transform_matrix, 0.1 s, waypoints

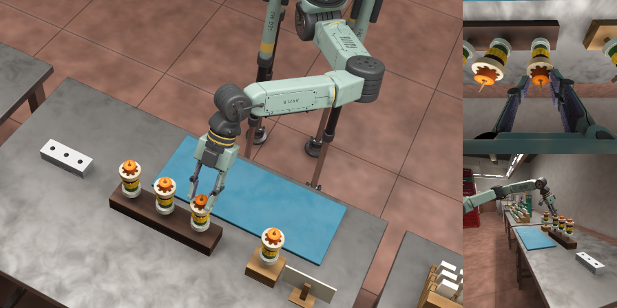R 877 -190 194, 49 -13 -86, 27 96 1, 39. Base. Camera 1695 -48 1457, -60 -6 -80, -20 98 8
matrix: -0.831 0.272 0.485 0.877 0.239 0.962 -0.131 -0.190 -0.502 0.007 -0.865 0.194; gripper: 0.039
base: 0.000 0.000 0.000

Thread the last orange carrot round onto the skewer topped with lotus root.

matrix: -0.831 0.268 0.487 0.870 0.237 0.963 -0.127 -0.187 -0.503 0.010 -0.864 0.195; gripper: 0.050
